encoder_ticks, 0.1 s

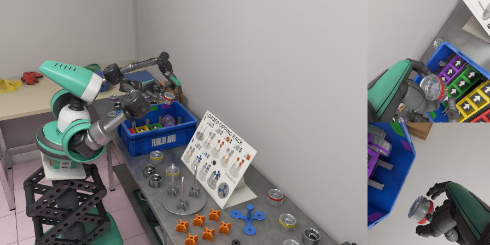R joints 142 16 -100 109 50 -86 21, 562 17 274, 72 -60 -35, 64 77 -1, 74, tips 15 3 124, 24 91 125, 7 91 125, -10 40 66, -21 39 59. L joints 133 3 -85 50 89 -103 33, 589 -3 278, -28 23 -93, -94 15 32, 60, tips 14 -10 125, 24 -83 125, 6 -85 126, -10 -43 56, -22 -41 51. Torso joints 143. Base. Camera -84 -1572 1059, 38 79 -49, 90 -43 1
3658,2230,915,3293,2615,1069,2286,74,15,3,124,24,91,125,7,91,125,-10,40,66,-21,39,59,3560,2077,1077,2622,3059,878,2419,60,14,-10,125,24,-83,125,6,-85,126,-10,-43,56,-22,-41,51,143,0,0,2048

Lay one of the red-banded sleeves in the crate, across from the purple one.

3645,2241,896,3277,2593,1097,2280,74,15,3,124,24,92,125,6,92,125,-10,40,66,-21,39,59,3562,2076,1078,2621,3059,877,2418,45,16,-30,123,23,-72,125,6,-76,124,-10,-43,55,-21,-41,51,143,0,0,2048
